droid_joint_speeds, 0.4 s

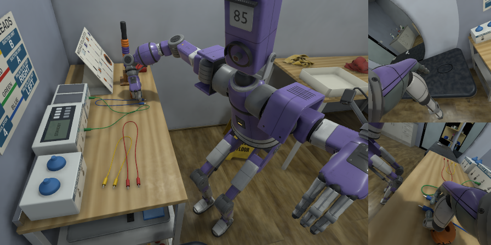R joints 119 106 -113 72 -45 83 79, 227 -565 794, -17 10 -98, 52 85 0, 10, tips 18 29 106, 18 65 108, 6 43 75, -10 40 66. L joints 36 94 49 113 99 -103 26, 372 390 1165, 0 0 -100, -100 0 0, 96, tips 15 12 123, 21 -106 124, 4 -106 125, -13 -107 122. Torso joints 339. Base. Camera 728 386 1517, -52 -57 -64, -78 62 8

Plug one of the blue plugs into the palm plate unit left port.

[-0.02, -0.07, -0.17, -0.06, 0.12, -0.11, -0.13, 0.90, 0.000, 0.000, 0.000, 0.000, 0.000, 0.000, 0.000, 0.000, 0.000, 0.000, 0.000, 0.000, 0.00, 0.00, 0.00, 0.00, 0.00, 0.00, 0.00, 0.00, 0.000, 0.000, 0.000, 0.000, 0.000, 0.000, 0.000, 0.000, 0.000, 0.000, 0.000, 0.000, 0.000, 0.000, 0.000, 0.000]
